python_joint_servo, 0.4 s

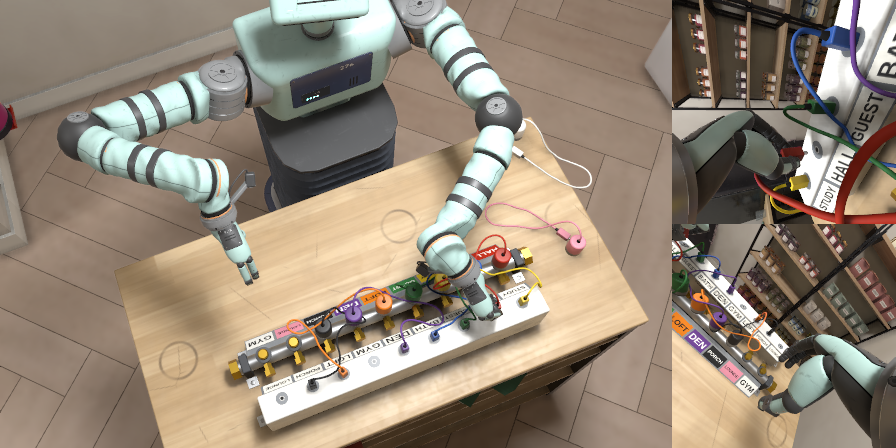R joints 104 101 -72 123 -115 87 -157, 442 -310 275, 0 0 -100, 100 0 0, 53, tips 13 6 104, 20 72 105, 6 72 105. L joints 101 30 -87 63 79 -96 74, 677 119 151, 11 57 -81, -99 10 -6, 3, tips 13 -28 104, 13 -48 106, 6 -38 52. Torso joints 256. Base. Camera 970 -275 1572, -38 11 -92, 37 93 -4
right.servo_j([1.822, 1.770, -1.258, 2.146, -2.003, 1.524, -2.734])
right.gripper.move(0.053)
right.move_thumb(0.013, 0.006, 0.104)
right.move_index(0.020, 0.072, 0.105)
right.move_middle(0.006, 0.072, 0.105)
left.servo_j([1.771, 0.516, -1.511, 1.104, 1.379, -1.674, 1.284])
left.gripper.move(0.003)
left.move_thumb(0.013, -0.028, 0.104)
left.move_index(0.013, -0.048, 0.106)
left.move_middle(0.006, -0.038, 0.052)
torso.move(0.256)
base.move(0.000, 0.000, 0.000)

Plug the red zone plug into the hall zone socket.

right.servo_j([1.821, 1.769, -1.259, 2.145, -2.002, 1.523, -2.735])
left.servo_j([1.766, 0.513, -1.512, 1.097, 1.369, -1.663, 1.281])
left.gripper.move(0.000)
left.move_thumb(0.015, -0.047, 0.097)
left.move_index(0.018, -0.028, 0.096)
